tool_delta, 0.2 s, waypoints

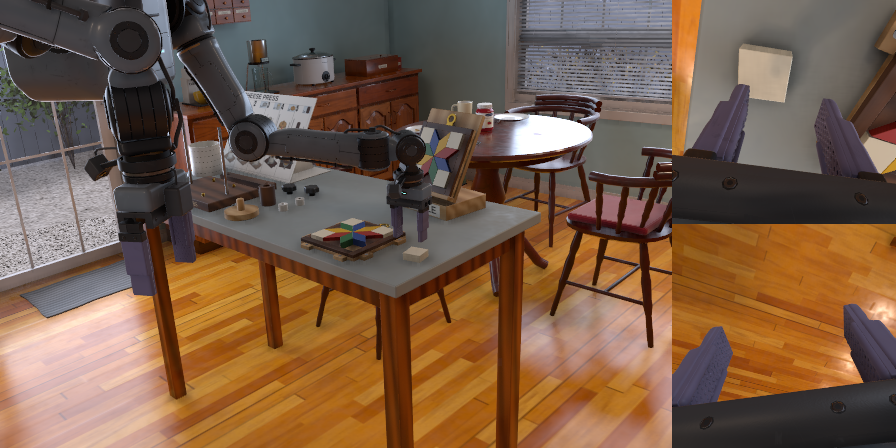R -244 327 783, 0 100 0, 27 0 96, 94. L 139 552 1446, 0 100 1, -80 0 59, 56. Base. Camera 607, -2 34 94, 100 7 0

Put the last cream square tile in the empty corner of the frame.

R500500500 L510480503501500497500
